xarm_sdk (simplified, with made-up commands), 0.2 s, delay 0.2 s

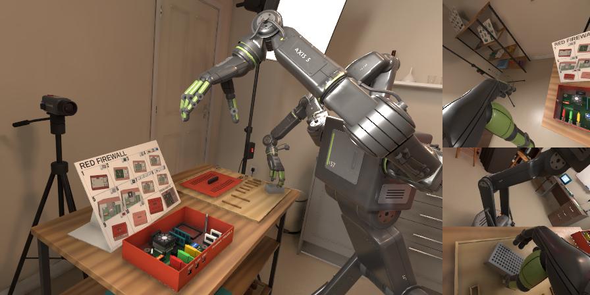R 56 -505 63, 0 0 -100, -7 100 0, 62, tips 15 8 124, 24 85 125, 6 85 125, -10 40 66, -22 39 60. L 577 120 479, 0 0 -100, -100 0 0, 96, tips 15 12 123, 21 -106 124, 4 -106 125, -13 -107 122, -28 -104 102. Base. Camera 708 723 568, -25 -93 -25, -97 23 11
right.set_servo_cartesian([56.4, -505.3, 62.9, -179.9, 0.2, -175.9])
right.set_gripper_position(549)
right.move_thumb(15.4, 8.1, 124.2)
right.move_index(23.6, 85.0, 125.1)
right.move_middle(6.1, 85.2, 125.0)
right.move_ring(-10.1, 40.2, 66.1)
right.move_little(-21.6, 38.8, 59.5)
left.set_servo_cartesian([577.4, 120.3, 478.6, 179.9, 0.1, -90.0])
left.set_gripper_position(850)
left.move_thumb(15.1, 12.0, 123.1)
left.move_index(21.1, -105.6, 124.2)
left.move_middle(4.0, -106.2, 125.3)
left.move_ring(-12.5, -106.9, 121.5)
left.move_little(-28.1, -104.4, 102.2)
base.move(0.0, 0.0, 0.0)

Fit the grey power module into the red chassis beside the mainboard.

right.set_servo_cartesian([57.4, -506.7, 39.9, -179.8, -0.3, -175.9])
right.set_gripper_position(548)
right.move_thumb(15.5, 8.2, 124.2)
right.move_index(23.5, 84.6, 124.9)
right.move_ring(-10.2, 40.1, 65.8)
right.move_little(-21.4, 38.9, 59.5)
left.set_servo_cartesian([577.8, 119.4, 478.5, 179.9, 0.1, -90.0])
base.move(0.0, 0.1, 0.0)
